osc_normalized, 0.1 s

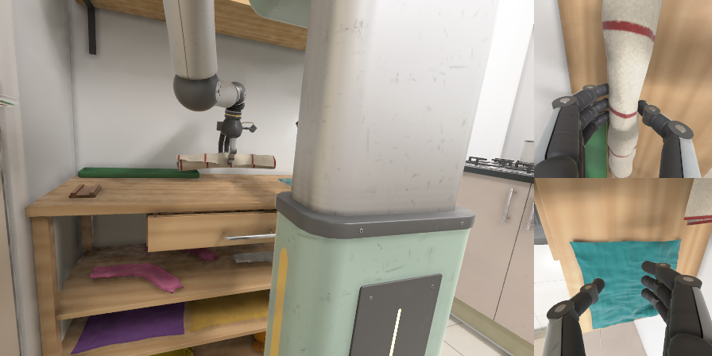R 461 -250 917, 24 3 -97, 97 7 24, 53, tips 0 -37 145, 23 35 147, 0 34 147, -23 35 147. L 614 20 891, 17 1 -98, -98 -2 -17, 35, tips 0 28 145, 23 -26 147, 0 -25 146, -23 -24 146. Base. Camera -362 238 1014, 92 -36 -19, -35 -93 8

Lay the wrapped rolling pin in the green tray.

[0.000, 0.000, 0.000, 0.000, 0.000, 0.000, 0.15, 0.000, 0.000, 0.000, 0.000, 0.000, 0.000, 0.000, 0.000, 0.000, 0.000, 0.000, 0.000, 0.045, 0.133, 0.004, 0.003, -0.014, 0.000, 0.67, 0.000, 0.000, 0.000, 0.000, 0.000, 0.000, 0.000, 0.000, 0.000, 0.000, 0.000, 0.000, 0.000, 0.000, 0.000]
